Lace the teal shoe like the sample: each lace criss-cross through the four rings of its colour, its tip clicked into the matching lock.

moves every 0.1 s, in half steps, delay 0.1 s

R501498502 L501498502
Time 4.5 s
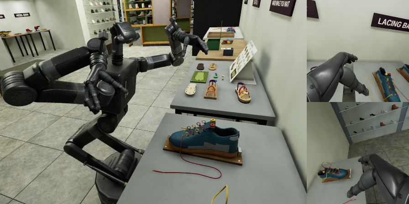C528 R461564383564563456438509422096t515488623i521606624m504606625r487607622l472604602e379556396 L550558491502567426403518514096t515512623i521394624m504394625r487393622l472396602e536588583

R499490503 L499490503
R496476502499500498500e501482493 L495474503499500498500e499492482
R495462503e499462487 L495458503e494484473
R496458502e501450486 L496456502e492482473
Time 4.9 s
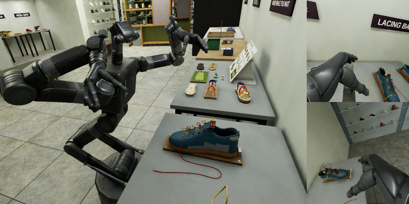C528 R461560383564563456438509422096t515488623i521606624m504606625r487607622l472604602e379553395 L550553491502567425403519514096t515512623i521394624m504394625r487393622l472396602e536586580

R501468502e505456488 L503472501e492490477
R507484501501500502500e509476491 L507492501501500502500e497504479
Le501508486
hold
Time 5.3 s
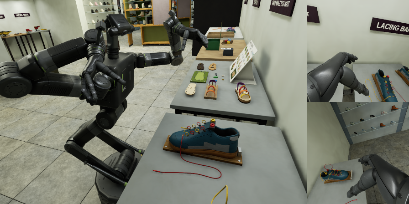C528 R461556383564563456438509422096t515488623i521606624m504606625r487607622l472604602e380547393 L550550491502567426403518514096t515512623i521394624m504394625r487393622l472396602e535586577

hold
hold
hold
B499497499
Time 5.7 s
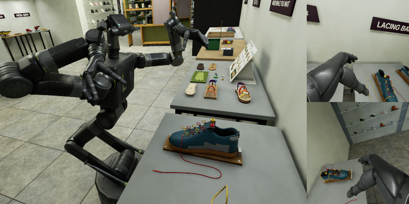C528 R461556383564563456438509422096t515488623i521606624m504606625r487607622l472604602e380547393 L550550491502567426403519514096t515512623i521394624m504394625r487393622l472396602e535586577

B495488497
B490476494
R493502492 B485463491
B481453488
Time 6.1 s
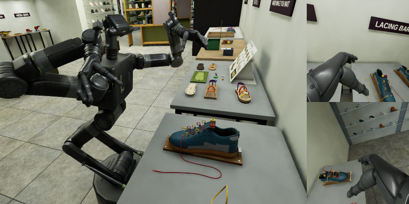C528 R455556375563563455436509423096t515488623i521606624m504606625r487607622l472604602e373547386 L545550482501567425403518516096t515512623i521394624m504394625r487393622l472396602e531586567

L492496490 B477445486
B476442485
B476442486
B477445486
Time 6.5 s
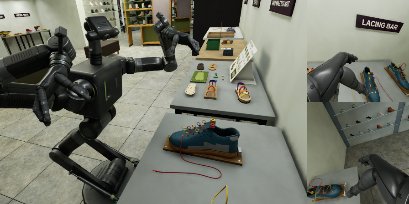C528 R432556352561563453433510426096t515488623i521606624m504606625r487607622l472604602e352547368 L527550455498567426404519520096t515512623i521394624m504394625r487393622l472396602e518586542

B479450487
B483459489
B487469493
B493482496
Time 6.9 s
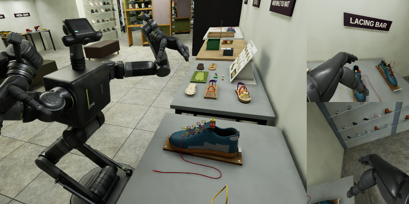C528 R415557336560563451431510428096t515488623i521606624m504606625r487607622l472604602e336547355 L513550436496567426405519523096t515512623i521394624m504394625r487393622l472396602e507586524

hold
hold
hold
hold
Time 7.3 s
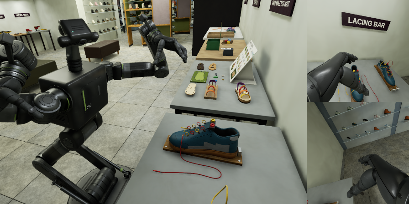C528 R415556336559563450431509428096t515488623i521606624m504606625r487607622l472604602e335546354 L514550436495567426404518523096t515512623i521394624m504394625r487393622l472396602e506586522

hold
hold
hold
hold
